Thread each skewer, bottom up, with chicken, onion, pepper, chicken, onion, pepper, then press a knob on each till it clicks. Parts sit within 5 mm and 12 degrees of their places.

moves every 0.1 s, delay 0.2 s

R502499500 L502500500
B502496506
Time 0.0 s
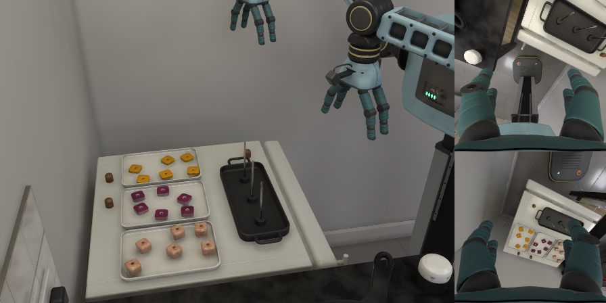C534 R517611561500600500555500416112t519434631i519566631m481566631r481434631e579576602 L566625467500600500445500584112t519566631i519434631m481434631r481566631e625583421

B508487521
B515475540
B521466553
B523463557
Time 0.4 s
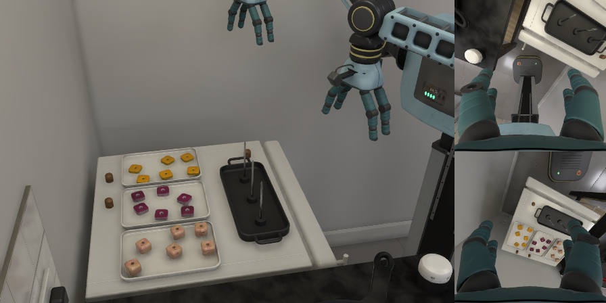C534 R511610556499600500559500419112t519434631i519566631m481566631r481434631e569576600 L565625465500600500441500580112t519566631i519434631m481434631r481566631e625583422

L497500501 B521467551
B515477537
B507490517
hold
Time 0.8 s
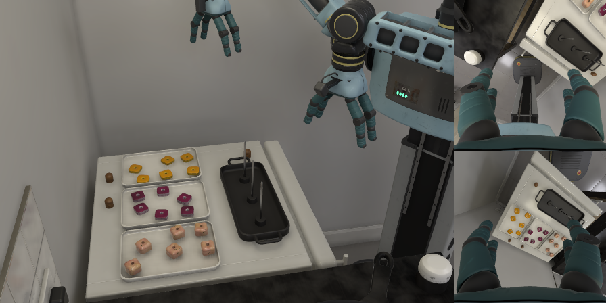C534 R488612541501600500570499429112t519434631i519566631m481566631r481434631e543576593 L555626459501600500430501571112t519566631i519434631m481434631r481566631e625583424

hold
hold
hold
hold
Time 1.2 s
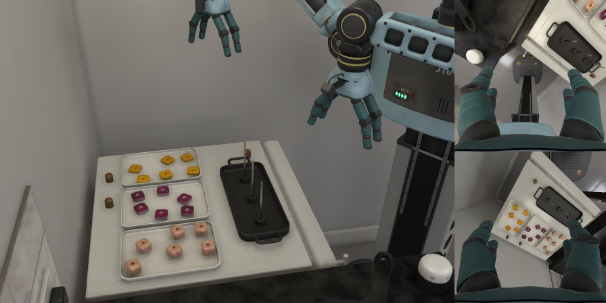C534 R492610539500600500571500429112t519434631i519566631m481566631r481434631e543576592 L559624457500600500429500571112t519566631i519434631m481434631r481566631e625583424

hold
hold
hold
hold
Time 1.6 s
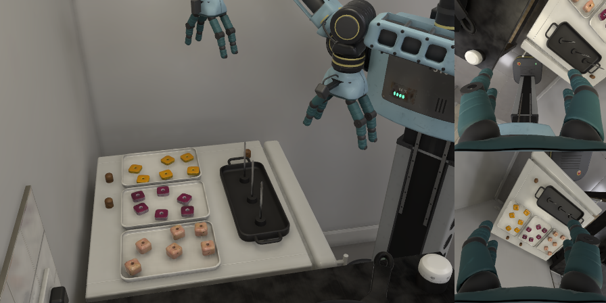C534 R489611540500600500571500429112t519434631i519566631m481566631r481434631e543576592 L556625458501600500429500571112t519566631i519434631m481434631r481566631e625583424

hold
hold
hold
hold
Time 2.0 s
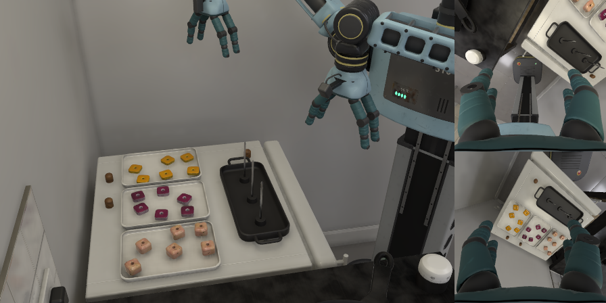C534 R490611540500600500571500429112t519434631i519566631m481566631r481434631e542576592 L557625458500600500429500571112t519566631i519434631m481434631r481566631e625583424

L512499492
L522499483
L533500472
L542500464
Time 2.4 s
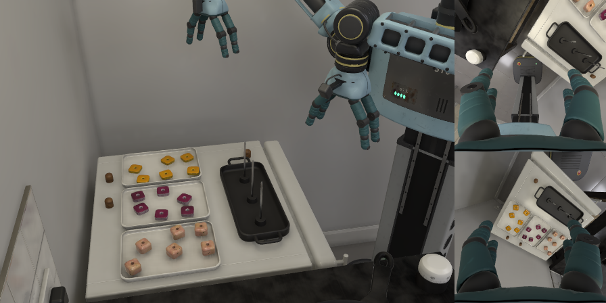C534 R490611540500600500571500429112t519434631i519566631m481566631r481434631e543576592 L559625456500600500429500571112t519566631i519434631m481434631r481566631e627583422

L548500460
L551500458
L551500457
L551500457
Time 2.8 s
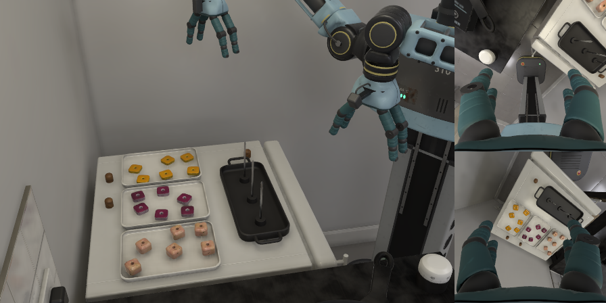C534 R490611540500600500571500429112t519434631i519566631m481566631r481434631e542576592 L572625444499600500429499571112t519566631i519434631m481434631r481566631e640585412

L550500458e553509484
L548500460
L541499466
L531499474
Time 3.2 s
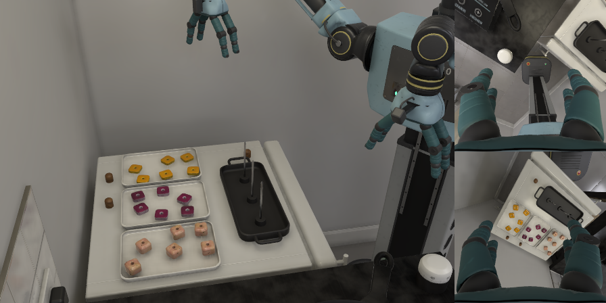C534 R490611540500600500571500429112t519434631i519566631m481566631r481434631e542576592 L586625431499600500429499571112t519566631i519434631m481434631r481566631e657589406

L520499484
hold
hold
L502500499
